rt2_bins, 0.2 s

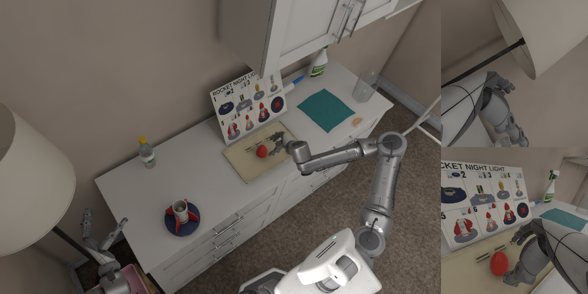R 665 -219 96, 35 36 -87, 72 -69 0, 70, tips 12 8 134, 25 94 135, 7 94 135, -11 44 71. L 528 545 356, 76 -63 16, -63 -77 -3, 104, tips 9 10 133, 25 -112 135, 7 -113 135, -11 -113 131. Base. Camera 35 392 1333, 49 -26 -83, -44 -90 2

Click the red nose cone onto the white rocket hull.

0 131 131 119 128 128 128 82 128 128 128 128 128 128 128 128 128 128 128 128 128 128 128 128 128 128 0 128 128 128 128 128 128 128 128 128 128 128 128 128 128 128
